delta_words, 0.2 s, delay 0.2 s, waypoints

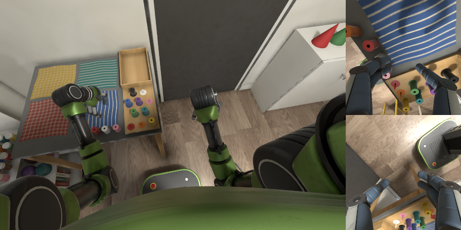R 127 674 354, 0 100 0, -33 0 -94, 60, tips 0 -39 145, 12 38 146, -12 38 146. L -362 699 381, 0 100 1, 31 -1 95, 52, tips 0 35 146, 12 -34 147, -12 -34 146. Base. Camera 808, 0 90 44, 100 0 0

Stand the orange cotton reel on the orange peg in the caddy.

R right 0 open 1t500499500i500501500m500501500 L left 68 down 1 near 87 tipnear 1 ccw 4 close 1t500500500i500500500 B500500499
